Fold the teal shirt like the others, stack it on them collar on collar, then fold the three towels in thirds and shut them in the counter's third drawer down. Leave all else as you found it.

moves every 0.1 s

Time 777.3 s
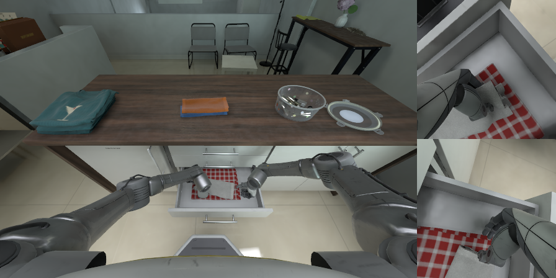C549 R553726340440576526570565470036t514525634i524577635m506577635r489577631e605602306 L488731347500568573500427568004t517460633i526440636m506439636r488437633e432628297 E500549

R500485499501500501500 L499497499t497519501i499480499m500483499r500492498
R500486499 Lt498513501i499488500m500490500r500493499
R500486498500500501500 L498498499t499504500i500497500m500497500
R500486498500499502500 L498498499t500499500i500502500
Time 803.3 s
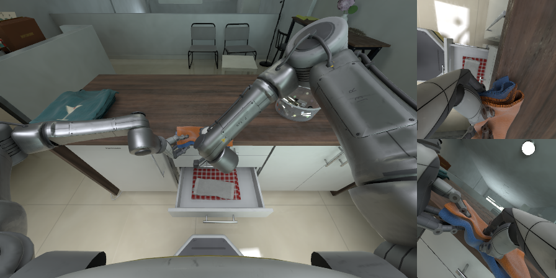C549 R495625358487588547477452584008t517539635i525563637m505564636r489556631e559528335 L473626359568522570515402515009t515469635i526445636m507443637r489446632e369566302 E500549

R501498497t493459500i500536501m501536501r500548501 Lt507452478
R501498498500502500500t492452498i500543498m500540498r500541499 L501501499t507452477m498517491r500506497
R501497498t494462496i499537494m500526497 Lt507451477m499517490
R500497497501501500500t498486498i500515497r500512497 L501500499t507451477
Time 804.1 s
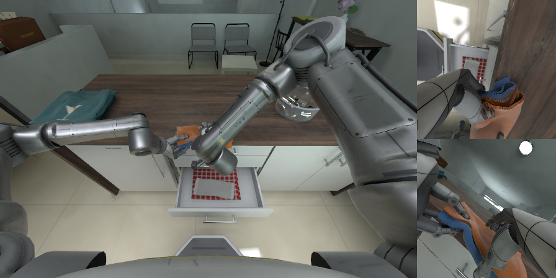C549 R495623356489587548480451585099t509494634i525609635m507609635r489609631e558528335 L473627359568522570515402515009t515470635i526446636m506444637r489447631e369566302 E500549

R501498497501501501500 Lt507451477
R501497497501501501500 L501500499t507451477
R502497497501502500500 L501501499t507451477
R502497496500502500500 Lt507451477
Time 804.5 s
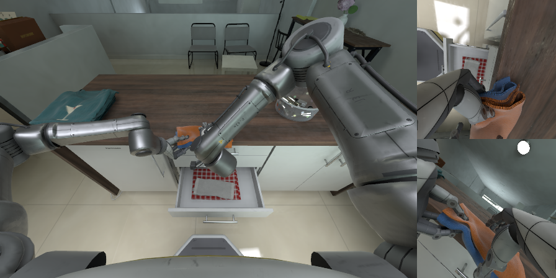C549 R496623355490587549482450585099t509494633i524609635m507609635r489609632e557528335 L473627359568522570515402515009t515470635i526446636m506444637r489447631e369567302 E500549

R504493492497504500500e497493498 Lt507451477
R507488488494507499500e499488497 Lt507451477
R509486485493509499500 Lt507451477
R510486484492509499500 Lt507451477
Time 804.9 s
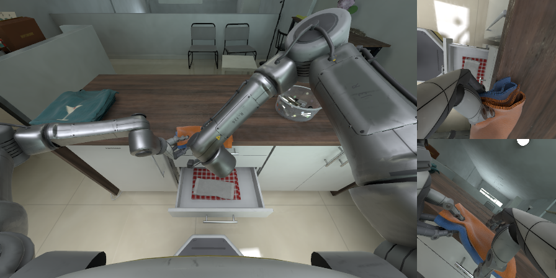C549 R498620352494589544488455589099t509494633i524609635m507609635r489609632e557524334 L473627359568522570515402515009t515470635i526446636m506444637r489447631e369567301 E500549

R510486484492509499500 Lt507451477
R510486485492509499500 Lt507451477
R512490489493512501500 Lt507451477
R515494493493515502500 Lt507450477
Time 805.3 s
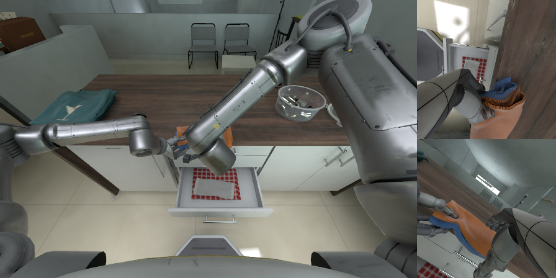C549 R503614345500594533503467594099t509494633i524609635m507609635r489609632e560520333 L473628359568521570515402515009t515470635i526446636m506444637r489447631e369567302 E500549

R517497494492516503500 Lt507450477
R518497495492516503500 Lt507451477
R519497494493516503500 Lt507451477
R518497495493516503500 Lt507450477
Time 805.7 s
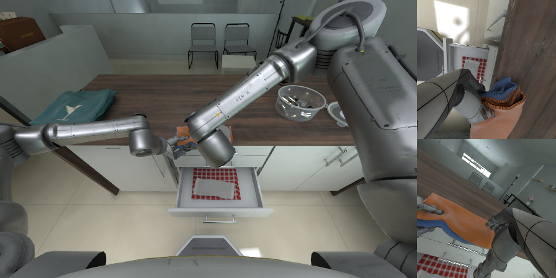C549 R510613342502597522527478594099t509494633i524609635m507609635r489609632e566521333 L473628359568522570515402515009t515470635i526446636m506444637r489447631e369567301 E500549

R518497495493516503500 Lt507450477
R518497495493516503500 Lt507450477
R518497494493516503500 Lt507450477
R518497494492516503500 Lt507450477
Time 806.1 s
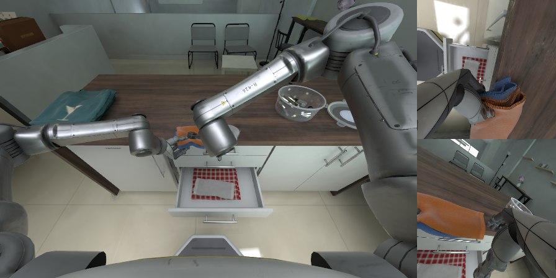C549 R517612340502599512549489586099t509494633i524609635m507609635r489609632e574522333 L473628359568522570515402515009t515470635i526446636m506444637r489447631e369567301 E500549

R519497495492516503500 Lt507450477
R519498495493516503500 Lt507450477
R519497495493516503500 Lt507450477
R518497495493516504500 Lt507450477
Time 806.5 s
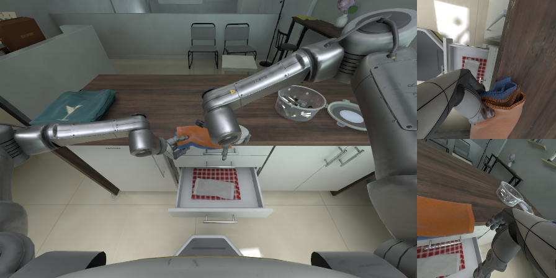C549 R524611337498600501569501573099t509494633i524609635m507609635r489609632e583524331 L473628359568522570515402515009t515470635i526446636m506444637r489447631e369567301 E500549

R516500496494515506500 Lt507451477
R514504498496514509500 Lt507451477
R513505499498514511500 Lt507450477
R513505499498514511500 Lt507450477
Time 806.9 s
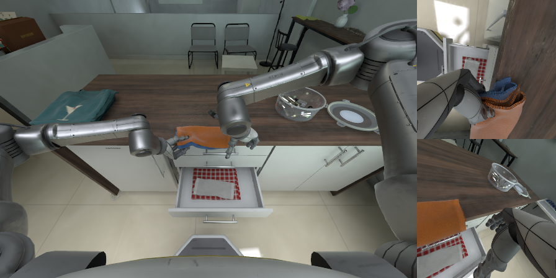C549 R530612336486599496582514556099t509494633i524609635m507609635r489609632e594527328 L473628359568522570515402515009t515470635i526446636m506444637r489447631e369567301 E500549

R512505499498513511500 Lt507450477
R512505499498513511500 Lt507451477
R512505498498514511500 Lt507451477
R512505498498514511500 Lt507450477
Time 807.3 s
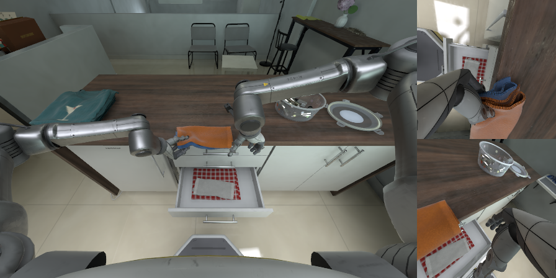C549 R533614336471596497587528540099t509494633i524609635m507609635r489609632e606531323 L473628359568522570515402515009t515470635i526446636m506444637r489447631e369567301 E500549

R512505499498513511500 Lt507450477
R512505499498513511500 Lt507450477
R512505498498514511500 Lt507451477
R512505498498514512500 Lt507451477
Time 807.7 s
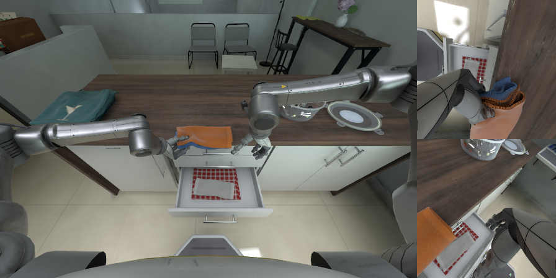C549 R538617336454589502588545519099t509494633i524609635m507609635r489609632e617535316 L473628359568522570515402515009t515470635i526446636m506444637r489447631e368567301 E500549

R511506498498514512500 Lt507451477
R511506498498513511500 Lt507450477
R511506498498513511500 Lt507450477
R511505498498514511500 Lt507451477
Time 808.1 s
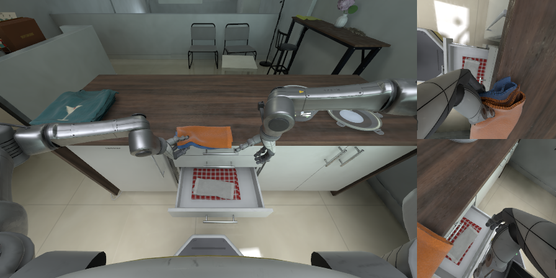C549 R542619336441580510581559500099t509494633i524609635m507609635r489609632e627539307 L473628359568522570515402515009t515470635i526446636m506444637r489447631e368567301 E500549

R511505498498514511500 Lt507451477
R511505498499513511500e518503479 Lt507451477
R511506498498513511500 Lt507450477
R510506498498513511500 Lt507450477
